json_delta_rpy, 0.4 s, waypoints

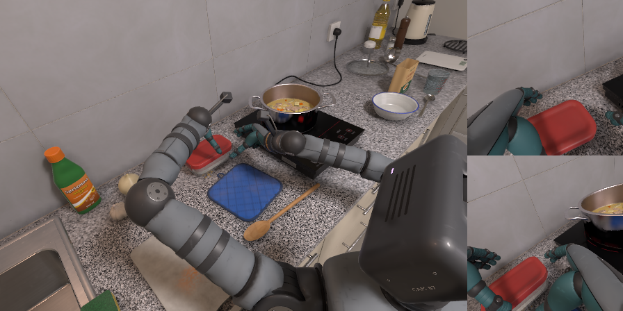R 538 286 106, 9 83 -56, 99 -10 0, 96, tips 15 -12 123, 24 105 124, 6 106 125, -10 40 67, -22 39 60. L 540 383 116, 27 -19 -94, -71 -70 -6, 96, tips 15 22 118, 21 -116 118, 4 -116 119, -13 -117 116, -29 -114 96. Camera -117 221 636, 74 9 -66, 6 -100 -7

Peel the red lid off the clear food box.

{"right": {"position": {"x": 0.2, "y": 0.0, "z": -0.2}, "rotation": {"roll": 0.1, "pitch": 0.0, "yaw": 0.1}, "thumb": {"thumb_x": -0.1, "thumb_y": 0.3, "thumb_z": 0.1}, "index": {"index_x": 0.1, "index_y": 0.0, "index_z": 0.0}, "middle": {"middle_x": -0.6, "middle_y": 0.0, "middle_z": 0.0}, "ring": {"ring_x": 0.0, "ring_y": 0.1, "ring_z": -0.2}, "little": {"little_x": 0.5, "little_y": -0.2, "little_z": -0.1}}, "left": {"position": {"x": 20.3, "y": 2.5, "z": -37.2}, "rotation": {"roll": 0.0, "pitch": -0.1, "yaw": 0.0}, "thumb": {"thumb_x": 0.0, "thumb_y": -6.0, "thumb_z": 2.0}, "index": {"index_x": 0.0, "index_y": 4.0, "index_z": 1.0}, "middle": {"middle_x": 0.0, "middle_y": 1.0, "middle_z": 0.0}, "ring": {"ring_x": 0.0, "ring_y": 3.0, "ring_z": 2.0}, "little": {"little_x": 0.0, "little_y": 2.0, "little_z": 2.0}}}
